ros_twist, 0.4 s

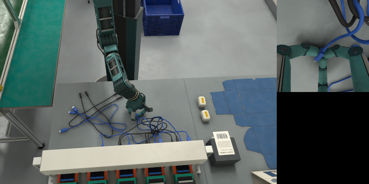R 353 276 7, 28 10 -95, 60 -79 10, 6, tips 0 -17 137, 7 4 136, -8 4 136. Base. Camera 838 427 1086, -50 -15 -85, -35 94 4

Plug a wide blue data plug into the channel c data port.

twist: {linear: {x: -0.075, y: -0.012, z: 0.000}, angular: {x: -0.04, y: 0.19, z: -0.20}}
gripper: {position: 0.000}
thumb: {thumb_x: 0.000, thumb_y: 0.000, thumb_z: 0.000}
index: {index_x: 0.000, index_y: 0.000, index_z: 0.000}
middle: {middle_x: 0.000, middle_y: 0.000, middle_z: 0.000}
cmd_vel: {linear: {x: 0.000, y: 0.000}, angular: {z: 0.000}}
